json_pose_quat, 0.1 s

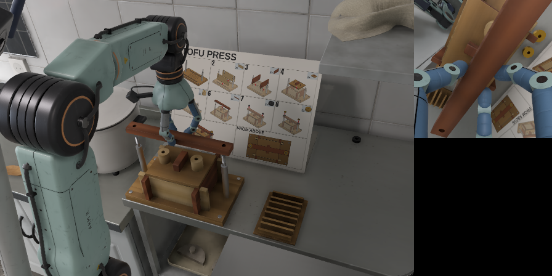R 328 100 191, -5 -1 -100, 95 29 -5, 32, tips 0 -29 146, 17 13 144, -18 13 144. Base. Camera -167 -479 774, 56 54 -63, 64 -76 -9
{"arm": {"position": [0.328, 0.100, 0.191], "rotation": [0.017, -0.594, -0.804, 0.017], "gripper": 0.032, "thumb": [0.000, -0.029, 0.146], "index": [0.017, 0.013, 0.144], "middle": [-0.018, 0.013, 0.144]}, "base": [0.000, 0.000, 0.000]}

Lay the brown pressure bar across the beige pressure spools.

{"arm": {"position": [0.328, 0.100, 0.189], "rotation": [0.015, -0.594, -0.804, 0.017], "gripper": 0.017, "thumb": [0.000, -0.019, 0.143], "index": [0.014, 0.008, 0.143], "middle": [-0.014, 0.008, 0.143]}}
